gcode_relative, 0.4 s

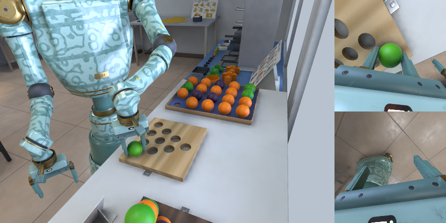R 360 -283 767, 0 0 -100, 0 -100 0, 110. L 462 -6 886, 0 0 -100, -20 -98 0, 53. Base. Camera 1024 -159 1385, -75 39 -53, 49 87 -6

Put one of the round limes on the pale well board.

T2 G91 G1 X0.0 Y-0.2 Z-0.5 A0.0 B0.0 C0.0 S67.9
